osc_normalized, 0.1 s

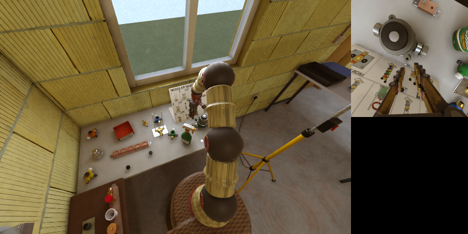R 627 -237 88, 1 -1 -100, -44 90 -1, 28. Base. Camera 49 160 943, 57 -23 -79, -38 -93 0

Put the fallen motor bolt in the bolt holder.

[-0.007, -0.015, -0.036, -0.009, 0.008, -0.094, 0.57, 0.000, 0.000, 0.000]
